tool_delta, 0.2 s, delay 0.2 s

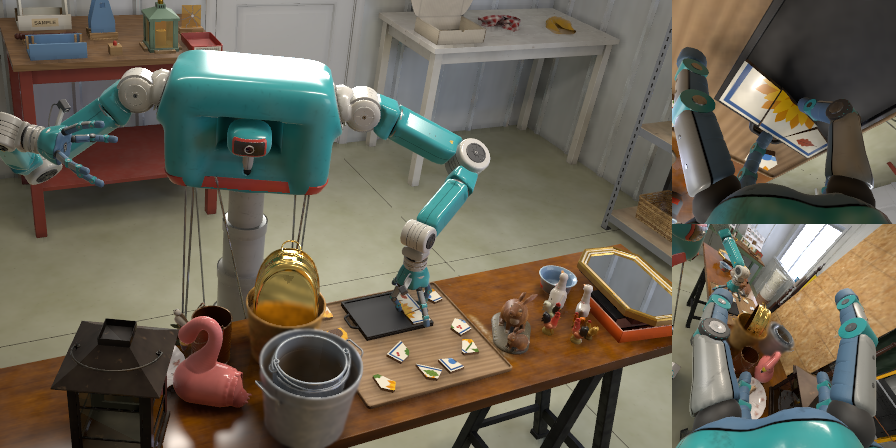R -424 776 1486, 99 7 -15, -16 5 -99, 126, tips 0 -73 123, 72 0 123, 0 72 123, -72 0 123. L 325 1186 1604, 6 100 2, -92 7 -39, 45, tips 0 29 124, 90 0 113, 0 -29 123, -91 0 113. Base. Camera 1215, 6 51 86, 99 -11 0

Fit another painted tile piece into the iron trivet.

L501500500500500500504t500503500i500500500m500497500r500500500 B500500500
